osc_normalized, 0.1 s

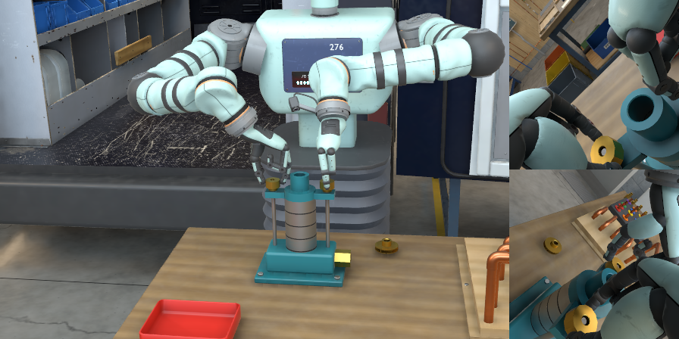R 505 -54 194, -1 -1 -100, -9 100 -1, 15, tips 14 20 104, 13 59 105, 5 38 53. L 504 50 194, -1 0 -100, -100 -10 1, 15, tips 13 -20 104, 13 -59 105, 6 -38 53. Base. Camera 1831 191 673, -93 -19 -32, -19 98 -4

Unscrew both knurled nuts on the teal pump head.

[0.001, 0.002, 0.005, -0.004, -0.012, -0.326, 0.56, 0.000, 0.000, 0.000, 0.000, 0.006, 0.000, 0.000, 0.000, 0.000, 0.000, 0.000, 0.000, 0.002, 0.004, -0.334, 0.57, 0.000, 0.000, 0.000, -0.005, -0.011, 0.000, 0.000, 0.000, 0.000, 0.000, 0.000, 0.000]
